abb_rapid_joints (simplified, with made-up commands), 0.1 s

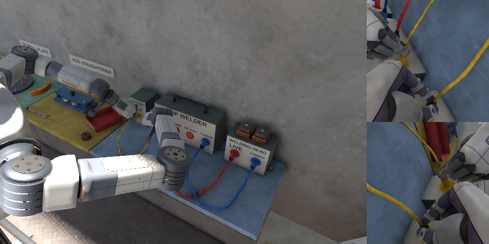R joints 71 18 -90 76 87 -34 -66, 613 81 66, 53 16 -84, -28 96 0, 0, tips 16 38 123, 17 55 126, 6 45 62, -10 43 56, -22 42 51. L joints 79 56 -104 107 51 -35 -16, 572 216 67, 49 28 -83, -28 95 15, 0, tips 16 -40 123, 17 -57 127, 7 -45 63, -10 -42 56, -22 -41 51. Torso joints 754. Base. Camera 61 -705 853, 53 58 -62, 74 -67 1
T_ROB_R: MoveAbsJ [70.6,17.6,-89.7,76.4,87.3,-33.6,-66.1], v10, fine, tool0;
T_ROB_R: g_MoveTo 0.0;
T_ROB_R: Set_thumb [16.3,37.7,123.3];
T_ROB_R: Set_index [17.1,55.2,125.8];
T_ROB_R: Set_middle [6.5,45.1,62.3];
T_ROB_R: Set_ring [-9.9,43.0,55.7];
T_ROB_R: Set_little [-21.9,41.8,50.6];
T_ROB_L: MoveAbsJ [79.5,56.0,-103.7,107.3,51.3,-34.6,-16.1], v10, fine, tool0;
T_ROB_L: g_MoveTo 0.0;
T_ROB_L: Set_thumb [15.9,-39.7,122.9];
T_ROB_L: Set_index [16.5,-56.9,126.9];
T_ROB_L: Set_middle [6.7,-44.6,62.5];
T_ROB_L: Set_ring [-10.4,-42.1,56.2];
T_ROB_L: Set_little [-21.9,-41.3,51.3];
Set_torso [754.1];
Set_base [0.0,0.0,0.0];

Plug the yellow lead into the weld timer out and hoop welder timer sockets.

T_ROB_R: MoveAbsJ [70.5,18.0,-89.9,77.2,86.2,-33.1,-65.0], v40, fine, tool0;
T_ROB_R: Set_thumb [19.8,72.5,104.5];
T_ROB_R: Set_index [23.8,16.8,102.4];
T_ROB_R: Set_middle [6.5,45.1,62.2];
T_ROB_R: Set_ring [-10.1,43.3,55.6];
T_ROB_R: Set_little [-21.5,41.8,50.5];
T_ROB_L: MoveAbsJ [78.8,56.1,-103.3,108.0,49.6,-35.0,-14.8], v30, fine, tool0;
T_ROB_L: g_MoveTo 0.6;
T_ROB_L: Set_thumb [19.8,-72.7,104.7];
T_ROB_L: Set_index [24.9,-13.0,101.0];
T_ROB_L: Set_middle [6.8,-44.6,62.4];
T_ROB_L: Set_ring [-10.5,-42.0,56.2];
T_ROB_L: Set_little [-21.5,-41.4,51.4];
Set_base [-0.1,0.1,0.0];
